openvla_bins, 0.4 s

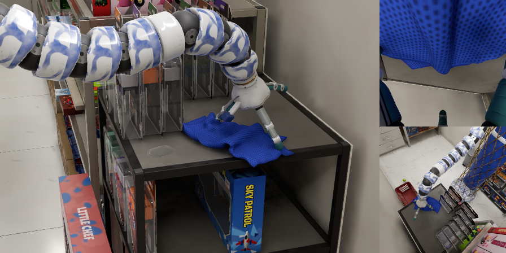R 176 -9 1482, 32 65 69, -34 -60 73, 142, tips 0 -108 128, 97 57 127, -96 55 129. Camera 1472, 1 -91 -41

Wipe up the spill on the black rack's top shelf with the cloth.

96 133 112 135 80 101 255 128 128 128 127 127 128 128 128 128
